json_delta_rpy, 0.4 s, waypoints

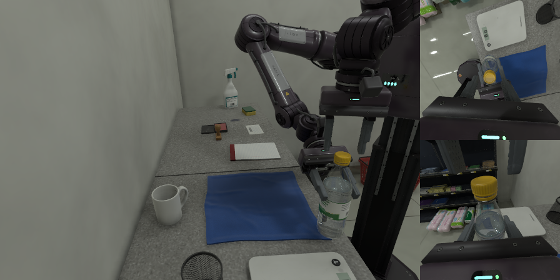R 493 -38 161, 66 65 -38, 70 -71 0, 59. L 485 -46 276, 0 0 -100, 40 -92 0, 52. Camera 988 81 519, -62 -66 -42, -70 71 -8

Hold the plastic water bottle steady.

{"right": {"position": {"x": 1.2, "y": 0.6, "z": 0.3}, "grip": 0.48}, "left": {"position": {"x": -0.1, "y": 0.0, "z": 0.1}}}
